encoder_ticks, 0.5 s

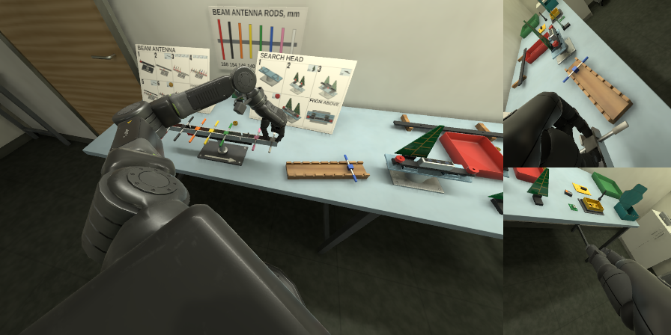R joints 62 121 -49 129 -90 62 -142, 291 -480 250, 0 1 -100, 94 -34 0, 30, tips 56 104 75, 27 144 96, 5 153 102, -18 145 97, -40 124 85. L joints 47 72 -38 103 100 -70 -36, 432 328 123, 0 0 -100, -52 86 0, 8, tips 15 -30 124, 15 -62 126, 7 -45 63, -10 -42 56, -22 -42 51. Torso joints 297. Base. Head 45 50. Camera 61 54 541, 42 45 -79, 70 -71 -3
2758,3427,1494,3511,1020,2751,435,30,56,104,75,27,144,96,5,153,102,-18,145,97,-40,124,85,2579,2862,1617,3221,3188,1249,1635,8,15,-30,124,15,-62,126,7,-45,63,-10,-42,56,-22,-42,51,297,0,0,2048,2557,2622

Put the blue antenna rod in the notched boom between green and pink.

2645,3151,1666,3547,902,2896,534,30,56,104,74,27,145,95,5,153,102,-18,145,98,-40,124,85,2648,2831,1627,3216,3182,1182,1690,13,15,-27,124,15,-66,125,7,-44,66,-10,-41,60,-22,-41,54,297,0,0,2048,2556,2622
